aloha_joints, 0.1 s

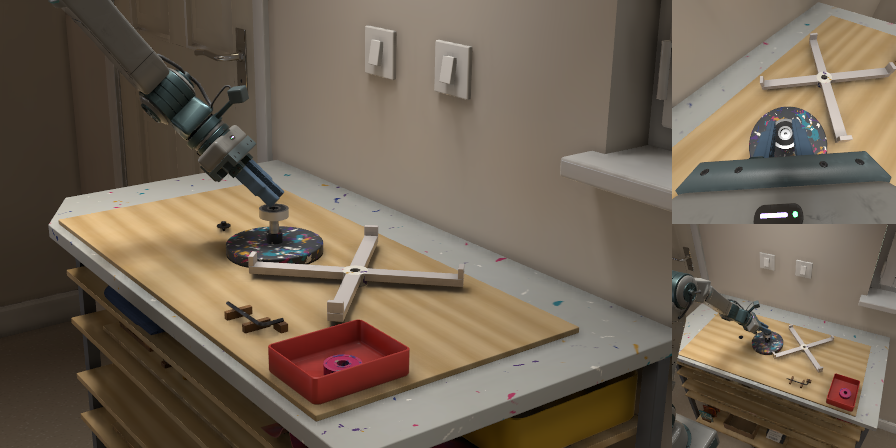R joints -4 34 -1 107 -85 32 -58, 669 -85 105, 53 -51 -68, -70 -72 -1, 22. Torso joints 483. Camera -107 -1462 599, 52 79 -33, 84 -55 -1
[-0.070, 0.594, -0.017, 1.871, -1.492, 0.557, -1.012, 0.20, 0.483]

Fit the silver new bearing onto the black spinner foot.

[-0.073, 0.605, -0.022, 1.874, -1.511, 0.553, -0.988, 0.20, 0.483]
